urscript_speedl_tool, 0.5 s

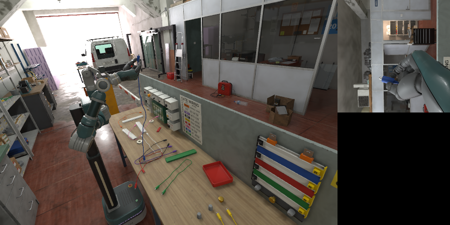R -183 116 916, 41 -55 73, 91 31 -27, 1, tips 16 36 124, 16 60 125, 7 45 63, -10 43 56, -22 42 51. Base. Camera 1763, -5 44 90, 99 11 0

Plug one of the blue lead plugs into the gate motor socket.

speedl(in_tool([0.000, 0.000, 0.000, 0.00, 0.00, 0.00]), a=5)
rq_move(254)
set_thumb([0.000, 0.000, 0.000])
set_index([0.000, 0.000, 0.000])
set_middle([0.000, 0.000, 0.000])
set_ring([0.000, 0.000, 0.000])
set_little([0.000, 0.000, 0.000])
set_base([0.000, 0.000, 0.000])
